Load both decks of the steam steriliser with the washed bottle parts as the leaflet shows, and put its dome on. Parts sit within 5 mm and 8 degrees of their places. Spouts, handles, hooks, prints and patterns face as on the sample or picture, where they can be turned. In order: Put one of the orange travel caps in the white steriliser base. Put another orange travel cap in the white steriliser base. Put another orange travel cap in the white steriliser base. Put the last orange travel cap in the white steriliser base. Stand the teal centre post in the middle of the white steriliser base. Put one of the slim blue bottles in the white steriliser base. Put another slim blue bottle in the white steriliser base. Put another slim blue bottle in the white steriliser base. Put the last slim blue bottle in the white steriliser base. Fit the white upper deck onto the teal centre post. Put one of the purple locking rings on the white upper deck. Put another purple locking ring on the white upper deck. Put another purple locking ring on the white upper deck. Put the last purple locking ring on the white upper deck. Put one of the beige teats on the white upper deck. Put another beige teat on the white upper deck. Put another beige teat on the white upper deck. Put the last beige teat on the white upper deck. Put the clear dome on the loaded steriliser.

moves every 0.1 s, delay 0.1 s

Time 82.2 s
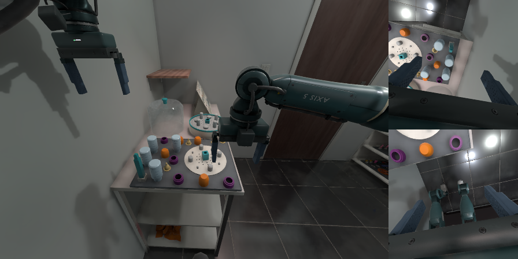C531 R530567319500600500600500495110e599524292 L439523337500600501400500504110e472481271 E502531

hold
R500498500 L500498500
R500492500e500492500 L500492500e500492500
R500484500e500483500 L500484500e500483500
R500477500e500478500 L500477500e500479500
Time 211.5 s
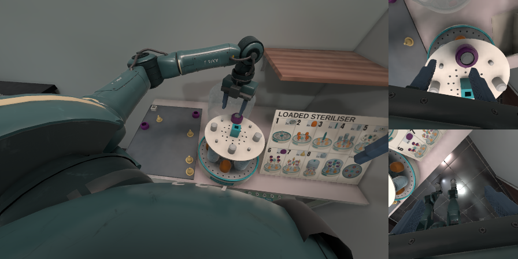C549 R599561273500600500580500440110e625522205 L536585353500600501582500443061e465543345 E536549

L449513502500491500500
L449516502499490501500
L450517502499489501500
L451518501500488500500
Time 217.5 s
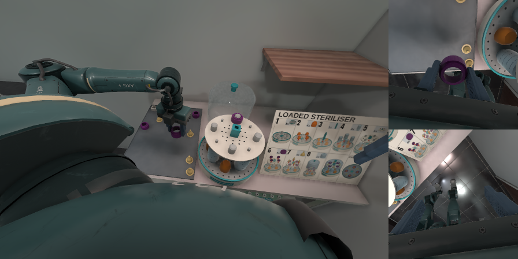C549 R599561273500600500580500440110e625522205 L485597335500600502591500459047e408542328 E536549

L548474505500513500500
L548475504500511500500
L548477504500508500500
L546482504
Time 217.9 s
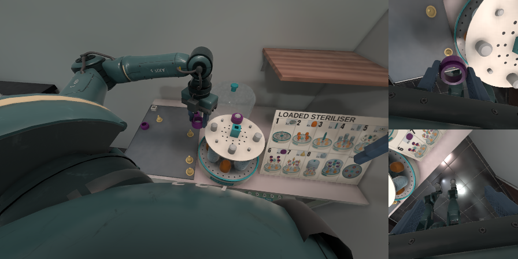C549 R599561273500600500580500440110e625522205 L506586337500600502582501443047e430543341 E536549

L537492504500501499500
L522504502
L510508501
L503505500
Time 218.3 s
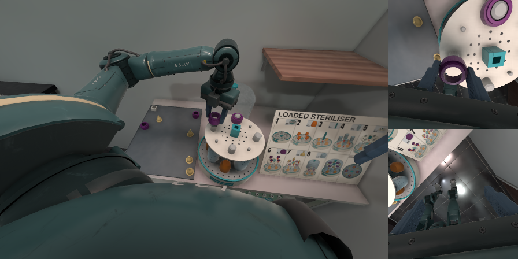C549 R599561273500600500580500440110e625522205 L520584338500600501581500441047e446543345 E536549

hold
hold
hold
L499506501
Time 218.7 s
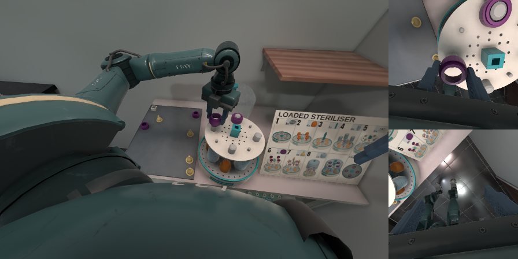C549 R599561273500600500580500440110e625522205 L520584338501600501581500441047e447543345 E536549

L499514501499500501500
L499521501
L500524501
L500520500
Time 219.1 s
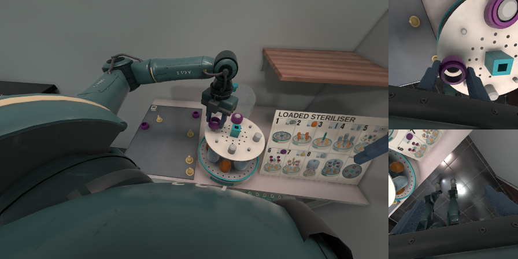C549 R599561273500600500580500440110e625522205 L520591339500600500581501441047e446545345 E536549

L500514500
L500507500
hold
hold
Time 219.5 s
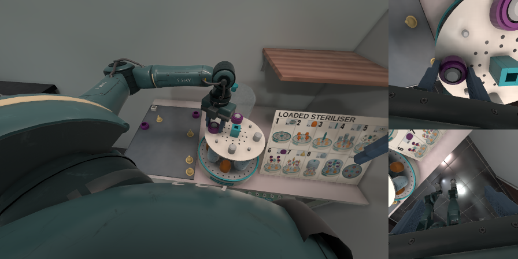C549 R599561273500600500580500440110e625522205 L520596339500600501581501441047e446548344 E536549

L500500500500500500514
hold
hold
hold
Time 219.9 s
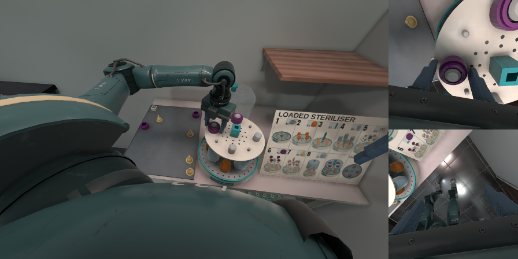C549 R599561273500600500580500440110e625522205 L520596339500600501581500441061e446548344 E536549

L500498500
L500491500
L500482502e499488502
L498477510e497488501
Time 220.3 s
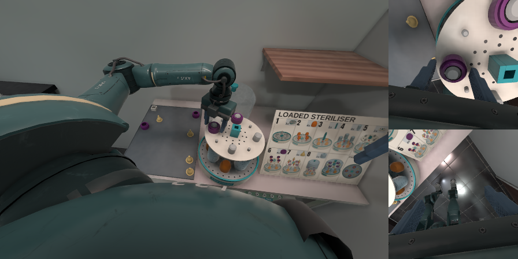C549 R599561273500600500580500440110e625522205 L520593339500600500581500441061e446547344 E536549

L495477521501499499500e494489500
L491486536503496498500
L489496550505494496500
L488502556507493495500
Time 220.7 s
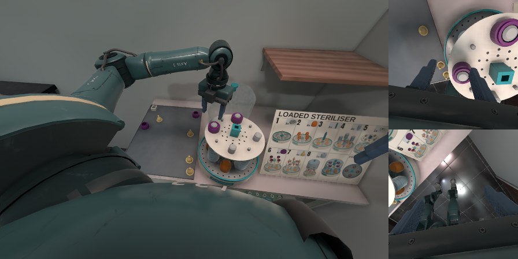C549 R599561273500600500580500440110e625522205 L517586351502600504583500444061e443542344 E536549

L487508556508492496500
L488513554508491496500
L488518554508491496500
L488523552509492496500
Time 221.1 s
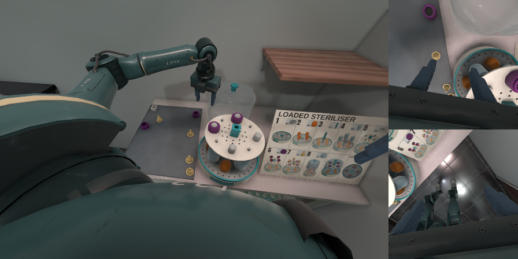C549 R599560273500600500580500440110e625522205 L512589375508599515589500455061e437543343 E536549

L488526550509492496500
L489529548509491496500
L489532547509491497500
L490535543507494498500
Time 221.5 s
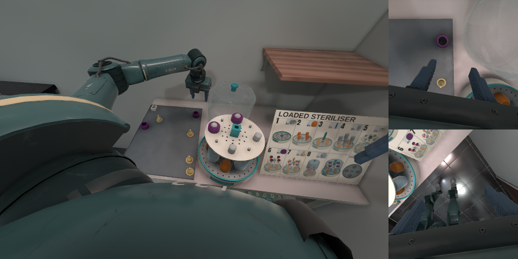C549 R599560273500600500580500440110e625522205 L506601397510595528594500467061e436547342 E536549

L492537537505497499500
L495531523503498499500
L498523511
L500512504
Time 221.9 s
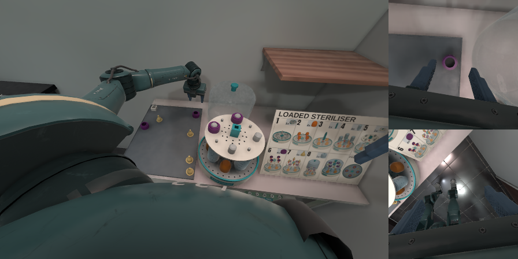C549 R599561273500600500580500440110e625522205 L503614410510594534596500472061e441553342 E536549

hold
hold
hold
L500508500
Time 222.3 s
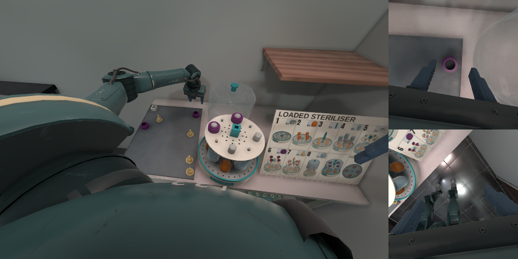C549 R599561273500600500580500440110e625522205 L503616411510593534596500472061e442554342 E536549

L499517500499500500500
L499531499
L501541499
L501543500
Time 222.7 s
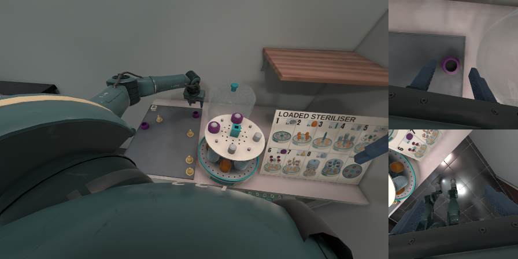C549 R599560273500600500580500440110e625522205 L503626411510594533596500472061e444557342 E536549

L500536501
L499527500
L500517499
L500508499
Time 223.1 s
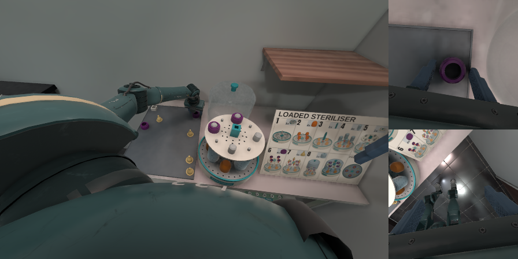C549 R599561273500600500580500440110e625522205 L503640411510594533596500472061e449564340 E536549

L500502500
hold
hold
L500500500
